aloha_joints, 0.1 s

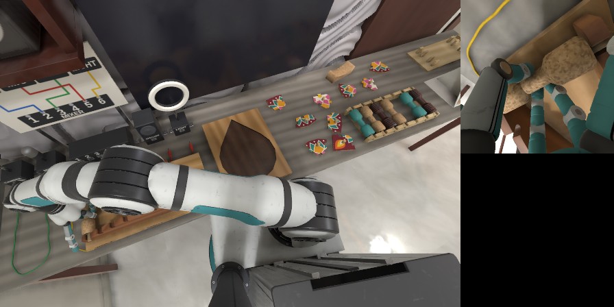R joints -77 62 62 1 56 155, 212 673 67, -1 0 -100, 20 -98 0, 21, tips 0 -20 148, 114 -37 128, 9 14 152, -10 15 152, -112 -36 129. Torso joints 679. Base. Camera 1 181 843, 43 -7 -90, -16 -99 0
[-1.344, 1.087, 1.081, 0.014, 0.973, 2.702, 0.13, 0.000, -0.020, 0.148, 0.114, -0.037, 0.128, 0.009, 0.014, 0.152, -0.010, 0.015, 0.152, -0.112, -0.036, 0.129, 0.679, 0.000, 0.000, 0.000]

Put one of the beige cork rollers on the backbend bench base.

[-1.344, 1.087, 1.080, 0.014, 0.974, 2.702, 0.13, 0.000, -0.019, 0.147, 0.115, -0.037, 0.127, 0.010, 0.016, 0.152, -0.010, 0.016, 0.152, -0.112, -0.037, 0.129, 0.679, 0.000, 0.000, 0.000]
